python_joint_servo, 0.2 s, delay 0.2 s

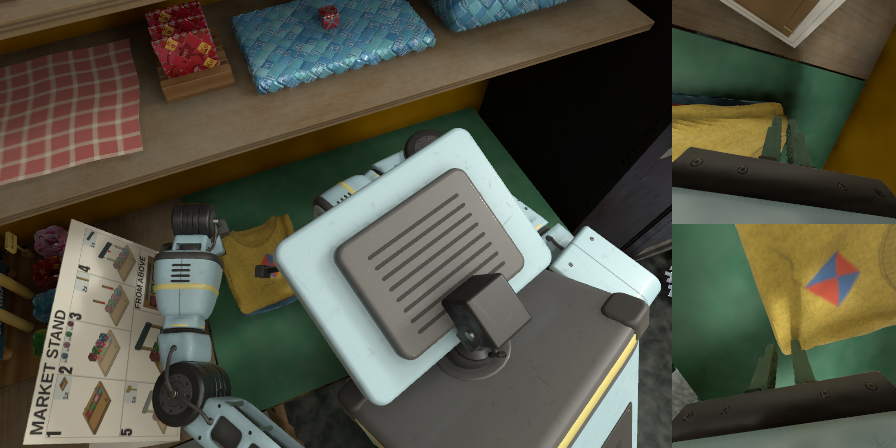R joints 126 7 -95 98 85 -89 24, 470 25 98, 16 -7 -98, 90 -39 18, 20. L joints 111 17 -71 63 -111 82 109, 701 112 109, 31 -13 -94, 87 -37 33, 8. Torso joints 366. Base. Camera 127 216 980, 40 -33 -86, -70 -72 -4
right.servo_j([2.191, 0.130, -1.658, 1.704, 1.491, -1.559, 0.412])
right.gripper.move(0.020)
left.servo_j([1.943, 0.304, -1.243, 1.100, -1.944, 1.431, 1.909])
left.gripper.move(0.008)
torso.move(0.366)
base.move(0.000, 0.000, 0.000)

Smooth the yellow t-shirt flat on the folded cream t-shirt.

right.servo_j([2.228, 0.145, -1.616, 1.702, 1.532, -1.601, 0.391])
left.servo_j([1.921, 0.337, -1.242, 1.105, -1.945, 1.410, 1.882])
left.gripper.move(0.009)
